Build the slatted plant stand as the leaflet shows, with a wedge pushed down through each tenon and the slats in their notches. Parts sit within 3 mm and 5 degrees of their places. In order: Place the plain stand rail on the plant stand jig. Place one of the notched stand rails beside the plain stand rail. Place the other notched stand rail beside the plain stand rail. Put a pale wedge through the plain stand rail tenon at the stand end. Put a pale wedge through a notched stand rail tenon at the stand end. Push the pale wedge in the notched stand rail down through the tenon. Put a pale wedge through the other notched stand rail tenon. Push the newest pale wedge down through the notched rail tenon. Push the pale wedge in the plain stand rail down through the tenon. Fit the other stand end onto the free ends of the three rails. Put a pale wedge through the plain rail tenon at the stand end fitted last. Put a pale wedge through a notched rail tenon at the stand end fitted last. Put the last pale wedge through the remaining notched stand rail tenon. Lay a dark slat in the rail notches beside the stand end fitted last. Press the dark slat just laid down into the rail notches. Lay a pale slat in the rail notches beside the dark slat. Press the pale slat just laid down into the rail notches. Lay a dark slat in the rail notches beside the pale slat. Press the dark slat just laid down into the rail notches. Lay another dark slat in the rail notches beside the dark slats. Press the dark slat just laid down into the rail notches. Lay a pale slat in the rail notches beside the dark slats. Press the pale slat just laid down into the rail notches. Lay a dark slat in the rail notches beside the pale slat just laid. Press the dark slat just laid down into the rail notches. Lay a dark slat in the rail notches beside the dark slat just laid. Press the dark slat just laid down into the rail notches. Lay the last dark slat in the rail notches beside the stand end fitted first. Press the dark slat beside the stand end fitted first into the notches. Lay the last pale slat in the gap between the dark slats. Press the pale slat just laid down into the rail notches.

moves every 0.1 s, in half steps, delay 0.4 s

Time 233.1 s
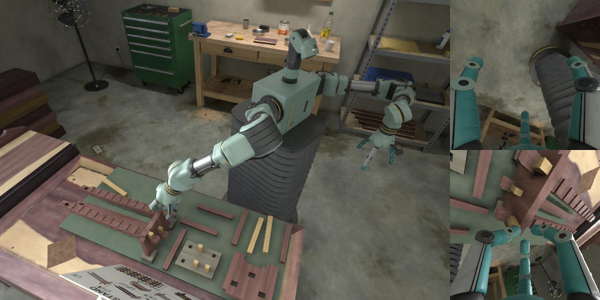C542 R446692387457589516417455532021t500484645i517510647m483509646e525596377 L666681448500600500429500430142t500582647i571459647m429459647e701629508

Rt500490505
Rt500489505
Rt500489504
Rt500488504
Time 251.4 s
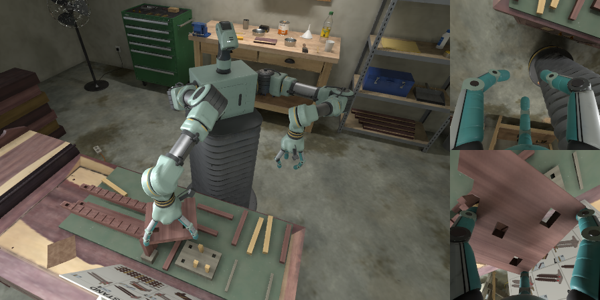C542 R451682362501600500514500401142t500417645i576543643m424543643e483597420 L564681438500600500408501461059t500538647i533481647m467481647e619629481

B495495495
B495490492
B490481485
B485470477
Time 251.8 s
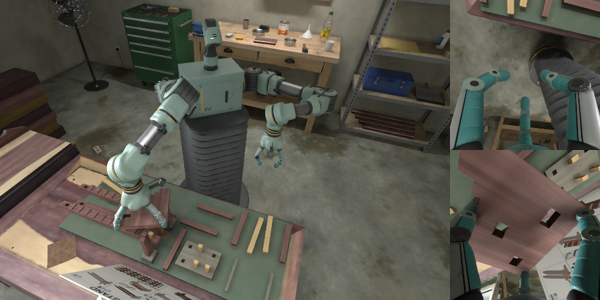C542 R433682370501600500508500400142t500417645i576543643m424543643e468597427 L549681440500600500406500466059t500538647i533481647m467481647e607629480

B479461470
B474452463
B470446458
B468441454
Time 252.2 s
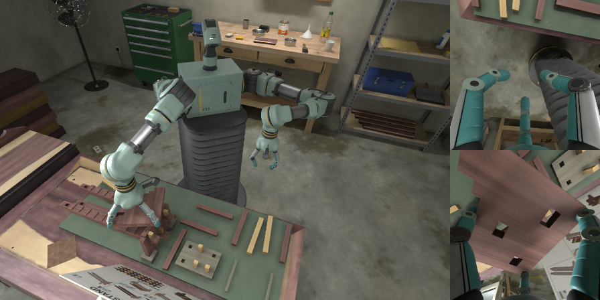C542 R422681373499600501505501400142t500417645i576543643m424543643e456597429 L541682438499600500405499469059t500538647i533481647m467481647e597629476

B466438451
Rt500535506i453474508m546474508 B464436449
B464436449
B465437451
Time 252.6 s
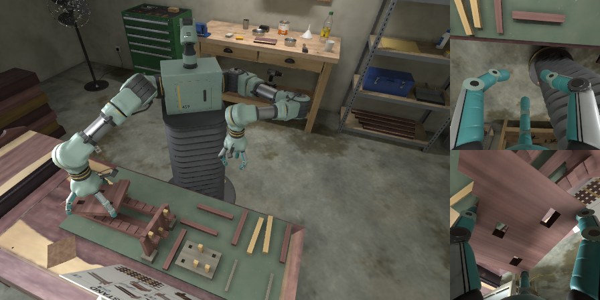C542 R380682385500600500493500400142t500417645i576543643m424543643e422597436 L505681437500600500402500480059t500538647i533481647m467481647e568629468

B467441454
B470446458
B474453463
B479460469
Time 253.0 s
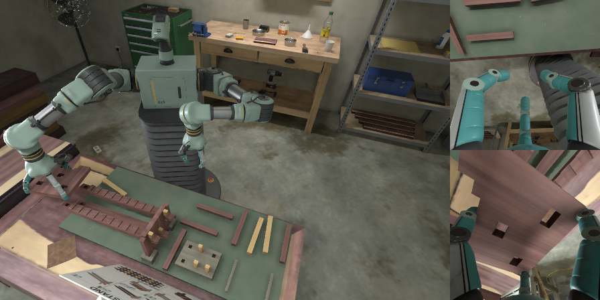C542 R332682407501600500480500402142t500418645i576543643m424543643e381597451 L463681440500600500400500494059t500538647i533481647m467481647e530629462

B484469476
B490479484
B495490492
hold
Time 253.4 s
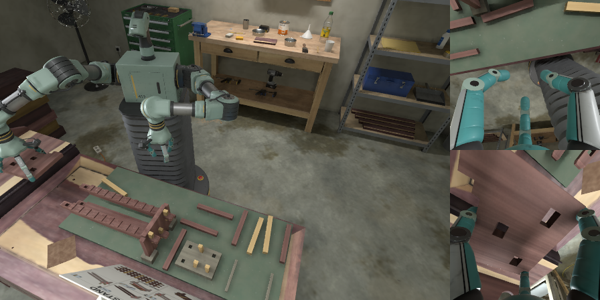C542 R297682427501600500469500405142t500418645i576543643m424543643e351597466 L431681447501600500400501504059t500538647i533481647m467481647e500629462

hold
hold
hold
hold
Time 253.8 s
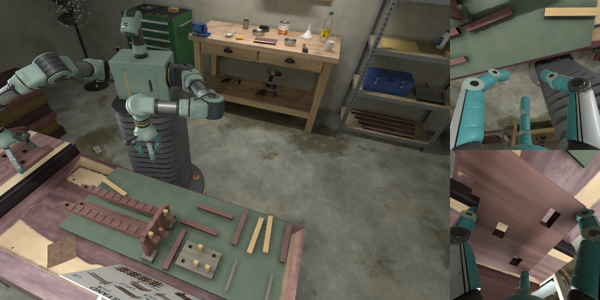C542 R288682434501600500467500406142t500418645i576543643m424543643e343597471 L423681449500600500400500507059t500538647i533481647m467481647e492629462

hold
hold
hold
R503494503500488500500 L507498482496502502500
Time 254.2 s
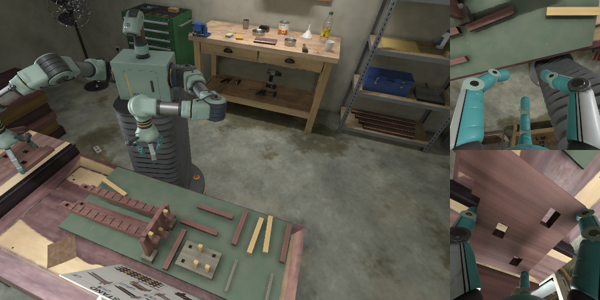C542 R289682433500600500467500406142t500418645i576543643m424543643e343597471 L424681449500600500400500507059t500538647i533481647m467481647e492629462

R502494504500476500500 L512498458492504501500
R501494506500458500500t500536506i454474508m545475508 L520498420484508503500
R501494506500444500500 L527498390478512505500
R501496506500432500500e502512495 L533500368473516507500
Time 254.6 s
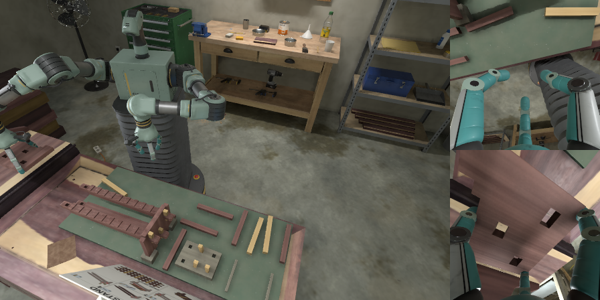C542 R289682433501600500467500405142t500418645i576543643m424543643e343597471 L423681448500600500400500508059t500538647i533481647m467481647e492629462

R501494506500426500500 L534504361473516507500
R501496506500424500500 L530504378474514505500
R500494504500424500500 L525504400478512505500
R498494505500424500500 L519504427482510503500
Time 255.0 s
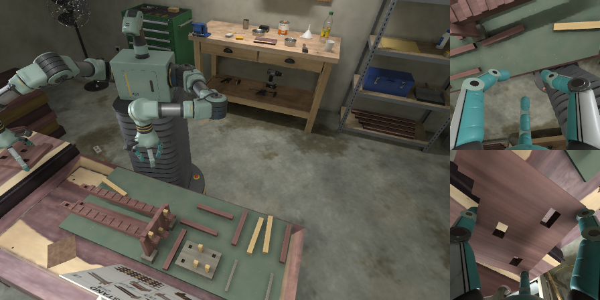C542 R289681434500600500495500400142t500418645i576543643m424543642e343596471 L427681432497599490401499513059t500538647i533481647m467481647e494628463

R499494507500424500500 L516504441486508504500
R499494507500424500500 L516502441486506504500
R501494506501424502500 L517504429484508503500
R501494506501426502500 L522504405480510504500
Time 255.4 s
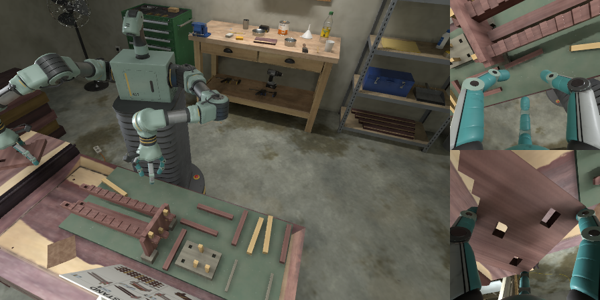C542 R288681434500600500538500408142t500418645i576543643m424543642e343597471 L431682413493597478402498521059t500538647i533481647m467481647e495630464

R500494504501430502500e502508495 L528506383476512506500
R500496504500440500500 L532504371475514507500
R500496504500454500500 L531502374475514507500
R500496504500468500500 L526500393476512504500
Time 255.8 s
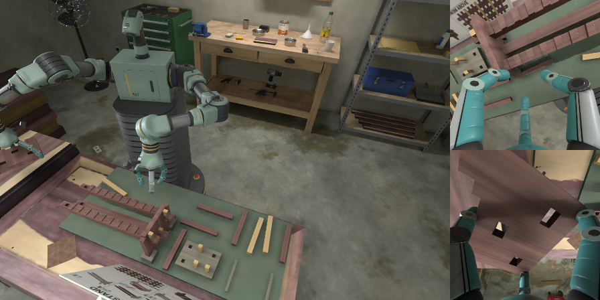C542 R288681435500600500574500432142t500418645i576543643m424543642e343596471 L434683401490595470403498526059t500538647i533481647m467481647e495632463

R501496506500478500500 L520498415480510504500
R500494504500486500500 L514498442486506502500
L510496463490504502500
L505496481
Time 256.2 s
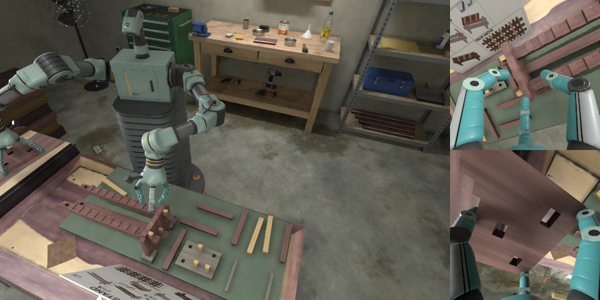C542 R288681435500600500590500457142t500418645i576543643m424543642e343596471 L439684380484590459406499533059t500538647i533481647m467481647e490636461

hold
hold
L501496502498500501500
hold
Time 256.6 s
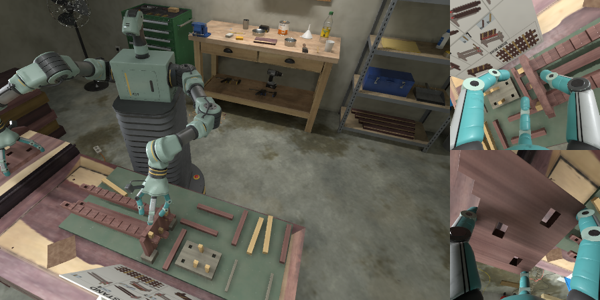C542 R288681435500600500593500463142t500418645i576543643m424543642e343596471 L441684371482587454407500536059t500538647i533481647m467481647e487637460

L502496504
Rt500537506i455474508
hold
L500498504
hold
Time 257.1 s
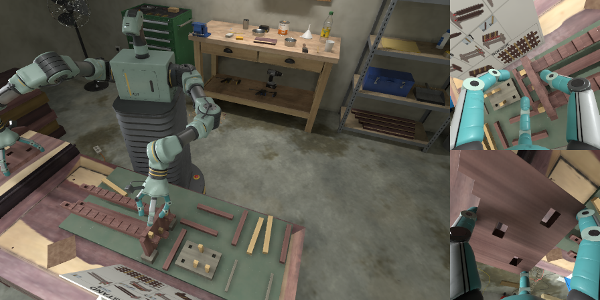C542 R288681435500600500593500463142t500418645i576543643m424543642e343596471 L441684371482586453407500536059t500538647i533481647m467481647e487638460

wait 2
R513500499494500492500 L502516504
R525508493491500480500e476506500 L504534505500498500500
R540518487484500463500e460512498 L509556505
R550526480481498451500e449526494 L509562505
R558530477477498442500e441536490 L506560504500498500500
R561532476477498440500e439544489 L505550502
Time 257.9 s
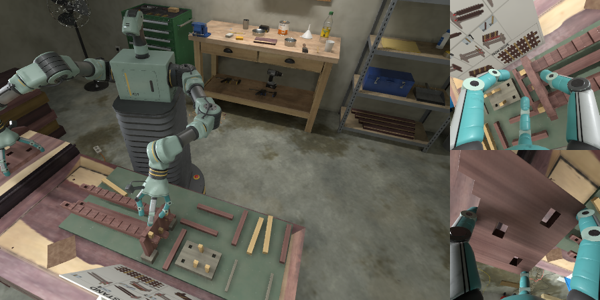C542 R289682435502600499593498463142t500418645i576543643m424543642e342596472 L441685371482586453407500536059t500538647i533481647m467481647e487639460

R563532475476500439500e438552487 L507530501
R565534474476500439500e438560487 L513514499
R565534474476500439500e438570487 L515502500
R566534476474500439500m544475508e442578488 L517498499
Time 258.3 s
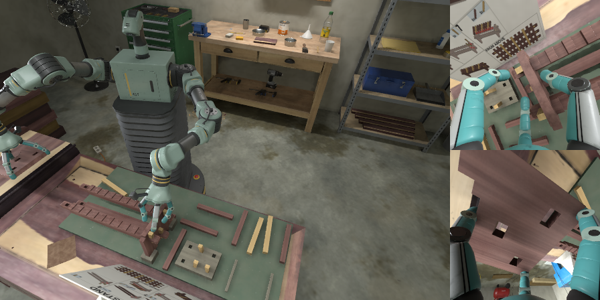C542 R298687431529595489589469465142t500418645i576543643m424543643e334600471 L442696371482587453406500535059t500538647i533481647m467481647e488645460

R566536476474500439500e443588490 L516498497
R568536475476500439500e446598491 L518496497
R567536473476498439500e449608494 L520496496
R569536473476500439500e466624491 L522496495t500495499
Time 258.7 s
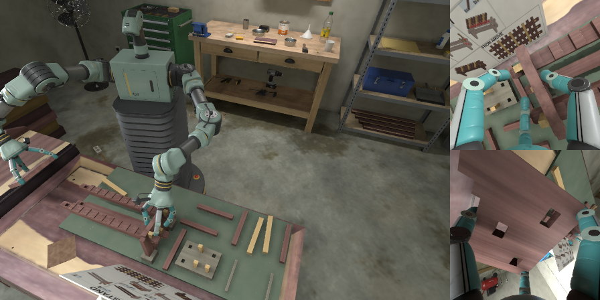C542 R309692426560577478572436472142t500418645i576543643m424543643e325609469 L444699370482587453406500535060t500538647i533481647m467481647e488646461

R569536473476500439500e488642492 L524498494t500493499e493502499
R569536473477500440500e506656493 L522498495t500490499e493506499
R568536475478500444500e516658502 L522498495t500488498e495508498
R566534476479500450500e521648508 Lt500485498
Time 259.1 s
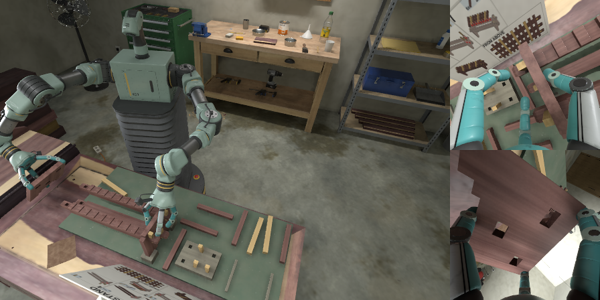C542 R321698421582548469545412483142t500418645i576543643m424543643e317625468 L445699370482587454407500536064t500544647i533481647m467481647e488646461

R557526482484500463500e520614511 Lt500483497
R546518487491500478500 Lt500481497
R535510489 Lt500479496
R527506493498502496500 Lt500478496
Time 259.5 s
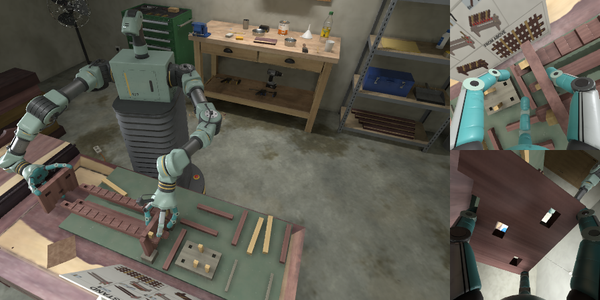C542 R332704416593514466513401495142t500417645i576543643m424543643e319649467 L446699369481587454407499536066t500548648i533481647m467481647e488647461

Rt500538506i456475508m543476508 Lt500477495
Lt500477495
Lt500476494
Lt500476494
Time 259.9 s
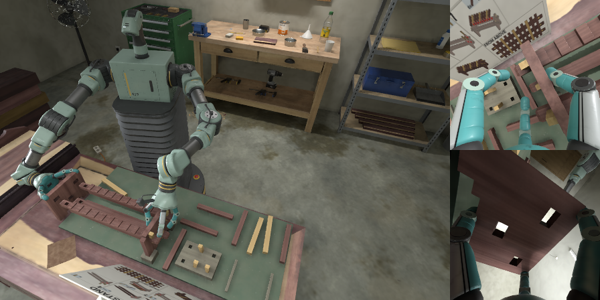C542 R339707414594500466500400501142t500417645i576543643m424543643e322658468 L447699369481587454407499536065t500545647i533481647m467481647e488647461

Lt500475494
Lt500475494
Lt500475493
R504494500 Lt500475493
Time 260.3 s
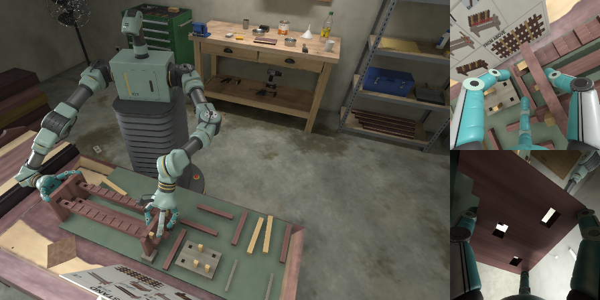C542 R340708413594499465499400501142t500418645i576543643m424543642e323658468 L446699369481587454407499536063t500543647i533481647m467481647e488647461

R506494499 Lt500475493
R508492499 Lt500474492
R507494501
Lt500474492
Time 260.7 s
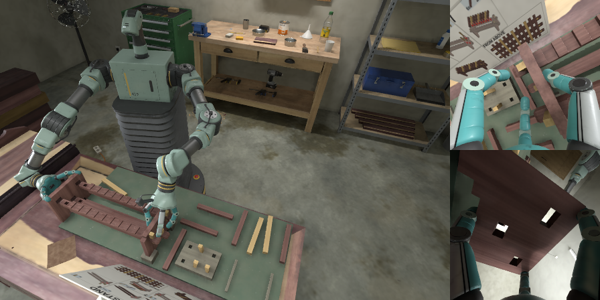C542 R340708413594499465499400501142t500418645i576543643m424543642e323658468 L446699369481587454407499536061t500541647i533481647m467481647e488647461

hold
hold
Lt500474492
hold
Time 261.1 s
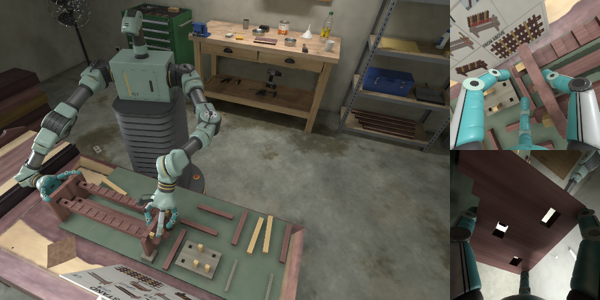C542 R341708413594499465499400501142t500418645i576543643m424543642e323658467 L446699369481587454407499536060t500539647i533481647m467481647e488647461

hold
Lt500474491
hold
R505494502
R510496502
R513496501 L527496497
R515496500
R514496498
R513496499t500539506i457475508m542476508
R513496499
R513494499
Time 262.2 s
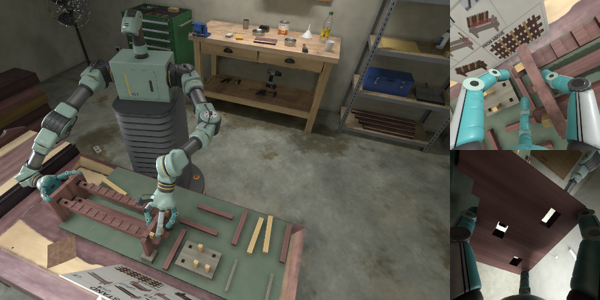C542 R341708413594499465499400501142t500418645i576543643m424543642e324658467 L445699369481587454407499537060t500538647i533481647m467481647e488647461

R513494499
R513494499
R513494499
R513494501
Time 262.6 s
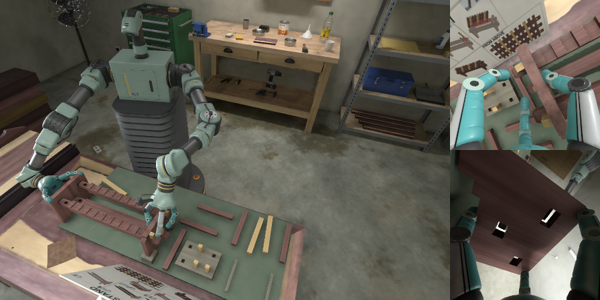C542 R343708412594499465499400501142t500418645i576543643m424543642e325658467 L445699369481587454407499536060t500538647i533481647m467481647e488647461

R515494500
R514494498
R514494498
hold
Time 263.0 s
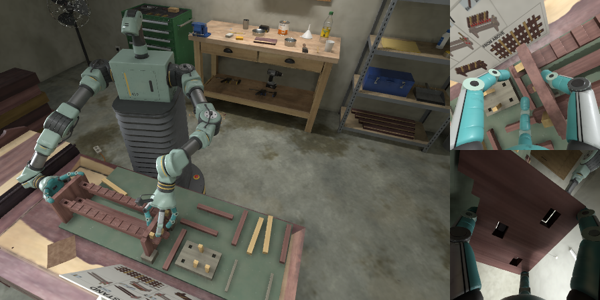C542 R344708411594499465499400501142t500418645i576543643m424543642e326658467 L445699369481587454407499536060t500538647i533481647m467481647e488647461

hold
R505494502
hold
hold
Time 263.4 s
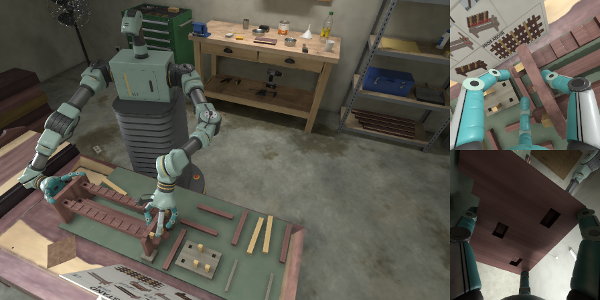C542 R346708411594499465499400501142t500418645i576543643m424543642e328658466 L445699369481587454407499536060t500538647i533481647m467481647e488647461

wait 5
R514496498499500498500 L519496498
R526498495 L512496502
R537498490 L504496505
R541496489 L501496506t500477492
R537496490t499540506i458476508 L497496508t500480492
R534496492 L493494509t500483493
